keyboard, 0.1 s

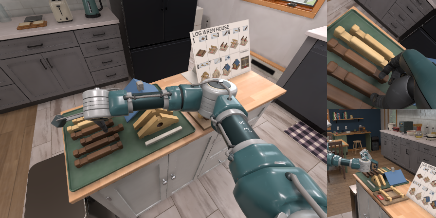R -233 465 353, -1 100 0, -48 0 88, 18, tips 15 24 125, 15 70 125, 6 43 74, -10 40 66, -22 39 59. Base. Head -18 46. Camera 1450, 0 73 69, 100 0 0

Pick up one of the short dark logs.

> f5
